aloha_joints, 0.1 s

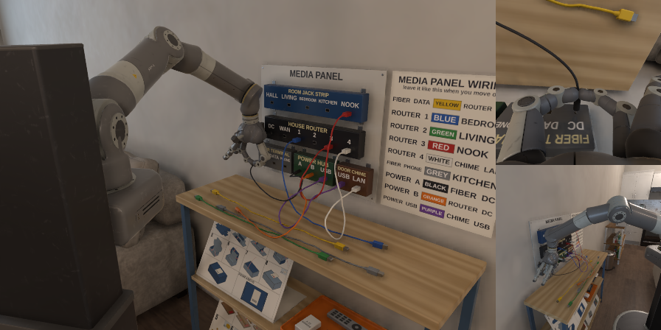R joints -6 66 -36 64 -122 -64 105, 784 -153 106, 13 -2 -99, 50 86 5, 0, tips 0 -11 158, 30 124 158, 0 9 160, -30 126 155. Torso joints 807. Base. Camera -561 -465 582, 92 23 -33, 23 -97 -3
[-0.104, 1.149, -0.623, 1.109, -2.129, -1.110, 1.835, 0.00, 0.000, -0.011, 0.158, 0.030, 0.124, 0.158, 0.000, 0.009, 0.160, -0.030, 0.126, 0.155, 0.807, 0.000, 0.000, 0.000]

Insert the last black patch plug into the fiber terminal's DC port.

[-0.091, 1.167, -0.620, 1.079, -2.126, -1.117, 1.842, 0.00, 0.000, 0.003, 0.148, 0.030, 0.127, 0.155, 0.000, -0.014, 0.144, -0.030, 0.125, 0.156, 0.807, 0.000, 0.000, 0.000]
